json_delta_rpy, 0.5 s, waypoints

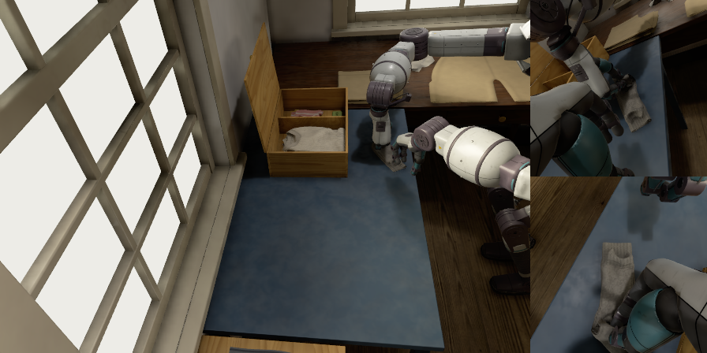R 673 -6 52, -8 -63 -77, 7 77 -64, 0, tips 19 46 154, 25 65 155, 6 62 154. L 606 215 109, 0 0 -100, -47 88 0, 50, tips 21 -23 153, 30 -94 154, 5 -93 154. Base. Camera 830 1407 1156, 18 -72 -67, -98 -14 -11

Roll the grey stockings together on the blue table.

{"right": {"position": {"x": 0.6, "y": -2.3, "z": 4.8}, "rotation": {"roll": 16.0, "pitch": -1.7, "yaw": -0.2}, "grip": 0.51, "thumb": {"thumb_x": 2.3, "thumb_y": -31.2, "thumb_z": -0.8}, "index": {"index_x": 4.1, "index_y": 31.2, "index_z": -0.1}, "middle": {"middle_x": -0.1, "middle_y": 33.5, "middle_z": 0.8}}, "left": {"thumb": {"thumb_x": -0.2, "thumb_y": 0.3, "thumb_z": 0.1}, "index": {"index_x": 0.0, "index_y": 0.1, "index_z": 0.0}}, "base": {"forward": 0.1, "left": 0.2, "turn_left": 0.0}}
